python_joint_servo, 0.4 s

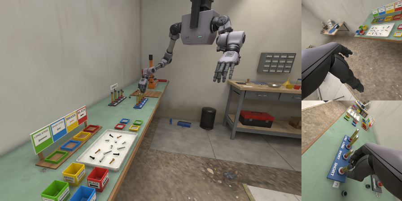R joints -22 26 96 39 -39 -25, 329 -386 85, -1 -2 -100, 95 32 -1, 24, tips 15 27 124, 22 67 126, 5 66 125, -11 40 66, -27 38 59. L joints 25 25 91 25 -79 1, 592 425 353, 0 0 -100, -100 0 0, 96, tips 15 12 123, 26 -105 124, 5 -106 125, -16 -106 122, -40 -102 103. Torso joints 717. Base. Camera 1387 642 464, -72 -63 -31, -66 75 2
right.servo_j([-0.391, 0.447, 1.682, 0.677, -0.676, -0.428])
right.gripper.move(0.024)
right.move_thumb(0.015, 0.027, 0.124)
right.move_index(0.022, 0.067, 0.126)
right.move_middle(0.005, 0.066, 0.125)
right.move_ring(-0.011, 0.040, 0.066)
right.move_little(-0.027, 0.038, 0.059)
left.servo_j([0.429, 0.434, 1.594, 0.432, -1.376, 0.010])
left.gripper.move(0.096)
left.move_thumb(0.015, 0.012, 0.123)
left.move_index(0.026, -0.105, 0.124)
left.move_middle(0.005, -0.106, 0.125)
left.move_ring(-0.016, -0.106, 0.122)
left.move_little(-0.040, -0.102, 0.103)
torso.move(0.717)
base.move(0.000, 0.000, 0.000)

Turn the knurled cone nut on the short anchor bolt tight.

right.servo_j([-0.139, 0.556, 1.457, 1.226, -1.208, -1.468])
right.gripper.move(0.025)
right.move_thumb(0.015, 0.026, 0.124)
right.move_index(0.023, 0.067, 0.126)
right.move_ring(-0.011, 0.040, 0.065)
